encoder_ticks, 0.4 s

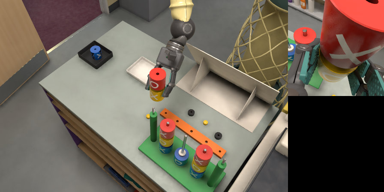R joints 126 31 19 104 19 28 -53, 912 -305 290, 79 2 -61, 3 -100 0, 55. Torso joints 819. Camera 1402 -38 1045, -48 -32 -82, -52 85 -3
3486,2406,2263,3230,2268,2370,1445,55,819

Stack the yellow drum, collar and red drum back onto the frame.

3492,2267,2277,3207,2433,2421,1468,45,819
